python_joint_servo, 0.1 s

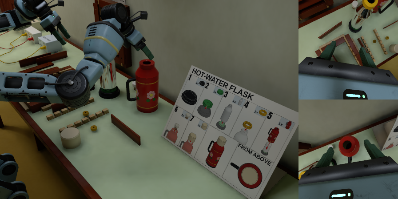R joints 107 36 -47 82 -128 94 32, 693 -297 278, 58 -1 -82, -3 -100 -1, 90. L joints 109 27 -57 117 -109 100 47, 494 55 264, 43 -28 -86, -55 -83 0, 70. Torso joints 391. Base. Camera 121 -1189 740, 47 70 -54, 83 -56 0
right.servo_j([1.861, 0.629, -0.823, 1.428, -2.228, 1.641, 0.564])
right.gripper.move(0.090)
left.servo_j([1.908, 0.472, -0.999, 2.048, -1.905, 1.739, 0.828])
left.gripper.move(0.070)
torso.move(0.391)
base.move(0.000, 0.000, 0.000)

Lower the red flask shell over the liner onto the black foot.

right.servo_j([1.862, 0.628, -0.823, 1.428, -2.228, 1.642, 0.564])
left.servo_j([1.914, 0.475, -1.003, 2.046, -1.896, 1.736, 0.827])
